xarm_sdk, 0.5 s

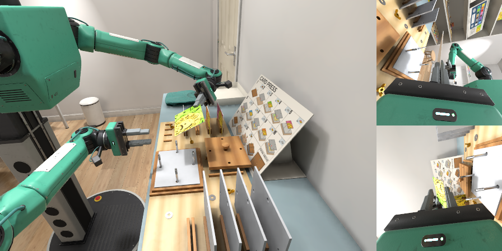R 435 -173 997, 100 0 -1, -1 0 -100, 30. L 620 -27 1026, -45 -86 -22, -43 0 90, 1. Base. Camera 576 -731 1360, 0 86 -51, 100 -5 -7
right.set_servo_cartesian([434.8, -172.8, 996.6, -90.6, 0.0, -89.9])
right.set_gripper_position(232)
left.set_servo_cartesian([619.8, -26.6, 1026.4, 103.7, -21.7, -32.9])
left.set_gripper_position(8)
base.move(0.0, 0.0, 0.0)

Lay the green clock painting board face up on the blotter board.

right.set_servo_cartesian([436.0, -173.9, 1001.8, -89.7, 0.3, -89.4])
left.set_servo_cartesian([593.1, -85.8, 1001.9, 90.3, -0.8, -30.2])
left.set_gripper_position(0)
